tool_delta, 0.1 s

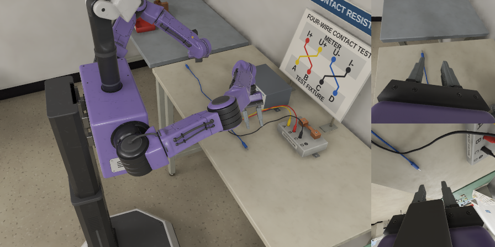R 267 944 1040, 23 84 -49, 97 -24 5, 41. L 52 946 1551, -7 65 76, 100 0 9, 43. Base. Camera 1060, 0 67 74, 100 0 0

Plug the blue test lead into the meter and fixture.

R506480501499486482500 L520477532514500490500 B500500500
